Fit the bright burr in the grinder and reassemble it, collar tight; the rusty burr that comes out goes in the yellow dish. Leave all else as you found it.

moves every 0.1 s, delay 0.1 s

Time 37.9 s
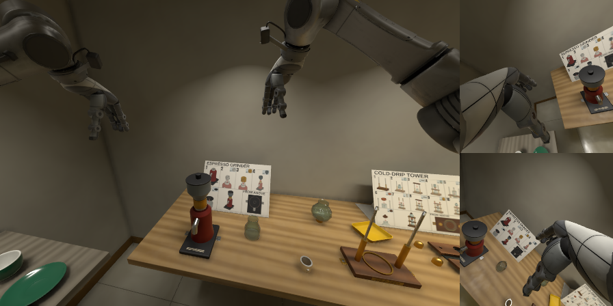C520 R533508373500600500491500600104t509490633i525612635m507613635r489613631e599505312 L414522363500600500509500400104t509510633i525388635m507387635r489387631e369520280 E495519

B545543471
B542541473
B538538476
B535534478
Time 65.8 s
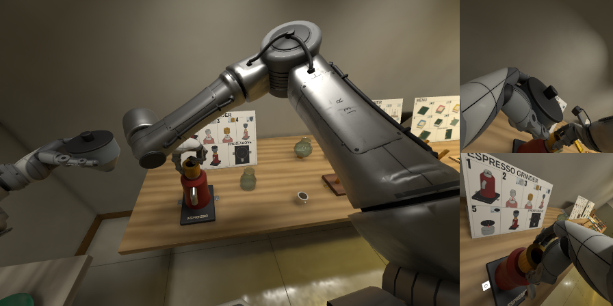C540 R466598352499600500570500572061t512513634i526590635m506589636r489543571e531514337 L405569338592515537537500407098t509507633i525391635m507393635r489394632e348560211 E487539

Rt500499500m500501500r500500501 Lt499457501
Ri500498500m501500500 Lt499457501
Ri500495500 Lt499457501
Rm500500501 Lt499457501
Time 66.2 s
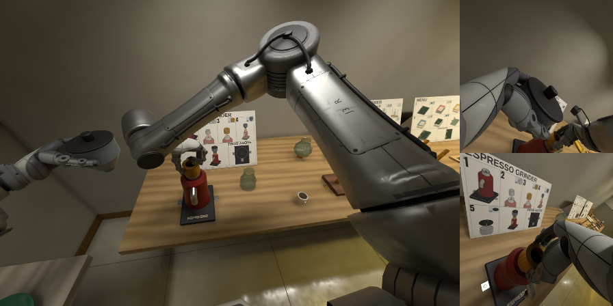C540 R466598352500600500570500572057t512513634i525586635m507587635r489543572e530514337 L405568338592515537537500407098t509507633i525391635m507393635r489394632e348560211 E487539

Rt500502500i500499500m499500500 Lt499457501
Rt501516498i499494499m499493498r500500498 Lt499457501
Rt502530495i499487498m500486497r500500497 Lt499457501i498520503r500506501
Rt503538491i498482497m500483496r500500497 Lt499457501
Rt503536491i498482497r500500497 Lt499457501
R502499500500488500500t503538490i498479496m500481495r500500497 Lt499457501
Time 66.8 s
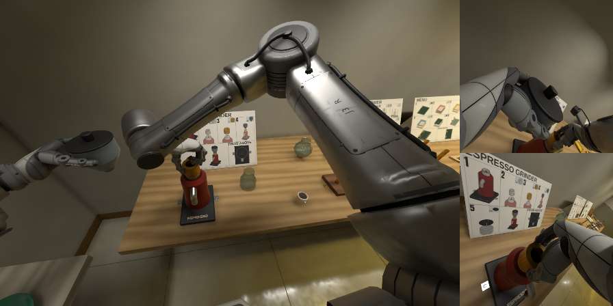C540 R465598352500600500570500572052t513516634i526584635m507585635r489544569e530514337 L405568338592515537537500407098t509507633i525391635m507393635r489394632e348560211 E487539

R502499500500468500500t503537490i498480496m500482495r500500497 Lt499457501
R502499500500454500500t503535492i498482497m500483496r500500497e535496507 Lt499457501
R502499500500448500500t502531493i498485498m500486497r500501497 Lt499457501
R501499499500447501500t502527494i499487498m500488497r500501497 Lt499457501
